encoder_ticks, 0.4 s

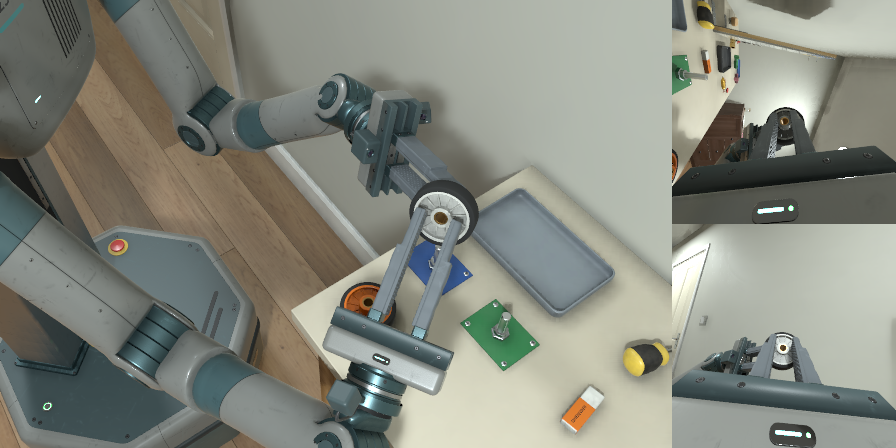R joints 26 0 24 92 109 -88 118, 635 -172 1019, 23 85 47, 97 -26 0, 28. L joints 18 -6 -21 110 58 -37 -115, 647 -122 999, 59 -77 23, 10 36 93, 23. Torso joints 639. Camera 614 -619 1619, -12 58 -81, 98 18 -1
2347,2050,2321,3090,3289,1051,3387,28,2250,1984,1813,3295,2706,1632,735,23,639

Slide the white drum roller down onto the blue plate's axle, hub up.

2360,2148,2325,3146,3266,1028,3494,75,2254,1994,1812,3299,2701,1624,733,0,639
